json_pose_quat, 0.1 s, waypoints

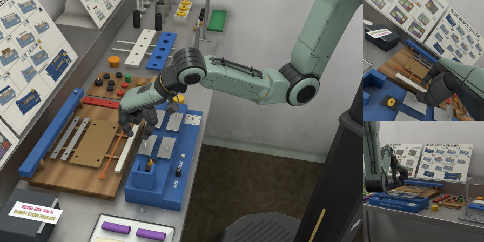R 303 467 121, 2 1 -100, 81 59 2, 10, tips 19 35 149, 21 76 150, 8 53 90, -14 48 80. Base. Camera -379 912 855, 57 -50 -65, -63 -77 4
{"arm": {"position": [0.303, 0.467, 0.121], "rotation": [0.004, 0.452, 0.892, 0.010], "gripper": 0.010, "thumb": [0.019, 0.035, 0.149], "index": [0.021, 0.076, 0.150], "middle": [0.008, 0.053, 0.090], "ring": [-0.014, 0.048, 0.080]}, "base": [0.000, 0.000, 0.000]}

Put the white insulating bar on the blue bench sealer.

{"arm": {"position": [0.319, 0.473, 0.112], "rotation": [0.004, 0.445, 0.895, 0.009], "thumb": [0.020, 0.036, 0.149], "index": [0.021, 0.077, 0.150], "middle": [0.007, 0.052, 0.090]}, "base": [0.000, 0.000, 0.001]}
